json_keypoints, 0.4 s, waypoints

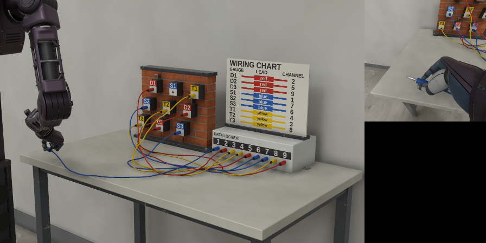R 294 -15 42, 26 55 -80, 87 -49 -5, 3, tips 13 28 104, 13 50 105, 6 38 54, -8 35 48, -18 35 44. Base. Camera -1294 -1157 561, 91 35 -22, 36 -93 0
{"arm": {"points": [262.4, -80.9, 137.1, 283.5, -9.5, 42.2, 303.8, -20.9, 41.0], "thumb": [13.4, 27.8, 104.2], "index": [13.2, 49.5, 105.3], "middle": [5.6, 37.9, 53.9], "ring": [-8.3, 35.2, 48.1], "little": [-18.3, 34.7, 43.9]}, "base": [0.0, 0.0, 0.000]}

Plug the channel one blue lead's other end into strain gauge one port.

{"arm": {"points": [286.5, -144.2, 206.4, 319.6, -61.4, 125.6, 333.9, -74.4, 120.5], "thumb": [14.4, 42.8, 99.7], "index": [15.3, 35.4, 99.9], "middle": [5.6, 37.7, 53.2], "ring": [-8.3, 35.3, 47.8], "little": [-18.3, 34.9, 42.7]}}
